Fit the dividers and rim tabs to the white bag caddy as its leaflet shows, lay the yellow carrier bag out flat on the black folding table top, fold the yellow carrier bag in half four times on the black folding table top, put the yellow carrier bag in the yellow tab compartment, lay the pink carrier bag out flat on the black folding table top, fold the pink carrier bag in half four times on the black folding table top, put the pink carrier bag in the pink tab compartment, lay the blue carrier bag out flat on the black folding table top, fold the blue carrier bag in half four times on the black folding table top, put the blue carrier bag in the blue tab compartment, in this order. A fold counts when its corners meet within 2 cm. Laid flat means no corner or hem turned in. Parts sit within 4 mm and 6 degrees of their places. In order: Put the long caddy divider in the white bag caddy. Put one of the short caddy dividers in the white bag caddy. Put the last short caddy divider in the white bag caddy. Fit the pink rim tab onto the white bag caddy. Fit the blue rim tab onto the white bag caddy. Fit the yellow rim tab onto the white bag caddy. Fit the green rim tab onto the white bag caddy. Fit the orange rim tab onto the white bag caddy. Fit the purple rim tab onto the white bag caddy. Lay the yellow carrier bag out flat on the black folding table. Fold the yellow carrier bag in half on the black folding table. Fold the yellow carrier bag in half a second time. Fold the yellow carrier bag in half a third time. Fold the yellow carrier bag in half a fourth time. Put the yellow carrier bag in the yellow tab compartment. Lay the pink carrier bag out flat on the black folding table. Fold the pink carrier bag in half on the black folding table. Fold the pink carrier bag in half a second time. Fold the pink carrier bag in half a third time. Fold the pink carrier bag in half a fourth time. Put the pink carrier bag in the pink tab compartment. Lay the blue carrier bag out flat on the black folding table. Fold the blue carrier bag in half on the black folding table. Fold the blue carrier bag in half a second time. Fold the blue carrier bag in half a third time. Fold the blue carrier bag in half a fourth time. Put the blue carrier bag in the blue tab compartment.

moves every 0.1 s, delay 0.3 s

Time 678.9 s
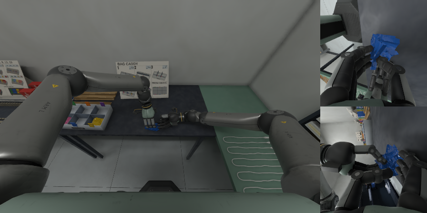C548 R492647353402520499520598500020t500527611i523566646m500565647r477564647e604582305 L484655347516594469505531595000t500510645i523490647m500492646r477490647e426550322 E500549

Ri500507498 L499503504495500500500
L500504504496501500500
Ri500507497 L500505503496501501500
L500502502497500500500
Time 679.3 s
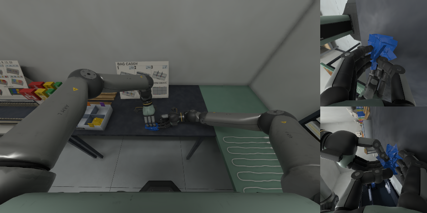C548 R492647353402520499520598500020t500527611i523565647m500565647r477564647e604582305 L484657350516589458506542591000t500510645i523490647m500492646r477490647e438554323 E500549

Ri500508496
hold
hold
Ri500508498
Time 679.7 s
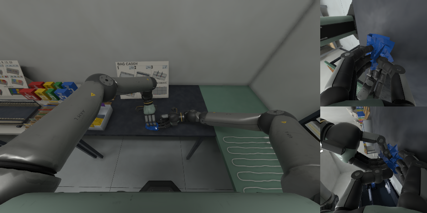C548 R492647353402520499520598500020t500527611i523565647m500565647r477564647e604582305 L485658352515586452507547588000t500510645i523490647m500492646r477490647e448557322 E500549

Ri500506499
Ri500503501
Ri500502501 L499500497
hold
Ri500503500
Ri500504499
